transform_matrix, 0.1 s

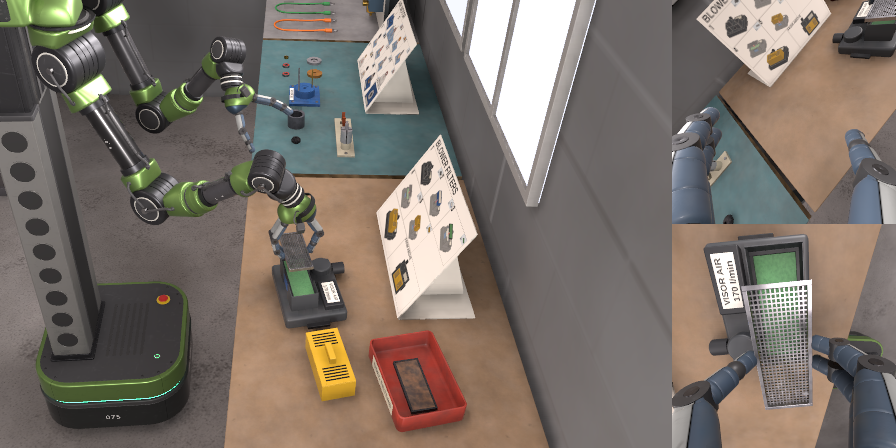R 581 -455 976, -2 -5 -100, -99 -14 2, 53, tips 0 -35 145, 12 35 146, -12 34 146. L 533 -65 1079, 69 -37 -62, -71 -53 -47, 126, tips 0 75 145, 12 -74 147, -12 -74 147. Base. Camera 480 -1747 2077, 12 78 -62, 99 -11 5
right matrix: 0.137 -0.990 -0.017 0.581 -0.989 -0.136 -0.049 -0.455 0.046 0.024 -0.999 0.976; gripper: 0.053; thumb: 0.000 -0.035 0.145; index: 0.012 0.035 0.146; middle: -0.012 0.034 0.146
left matrix: 0.155 -0.706 0.690 0.533 -0.762 -0.531 -0.372 -0.065 0.629 -0.468 -0.620 1.079; gripper: 0.126; thumb: 0.000 0.075 0.145; index: 0.012 -0.074 0.147; middle: -0.012 -0.074 0.147
base: 0.000 0.000 0.000

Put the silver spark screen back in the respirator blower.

right matrix: 0.138 -0.990 -0.020 0.585 -0.990 -0.137 -0.013 -0.493 0.010 0.022 -1.000 0.959; gripper: 0.038; thumb: 0.000 -0.022 0.142; index: 0.012 0.024 0.145; middle: -0.012 0.024 0.145
left matrix: 0.156 -0.706 0.691 0.533 -0.762 -0.531 -0.372 -0.064 0.629 -0.468 -0.620 1.079
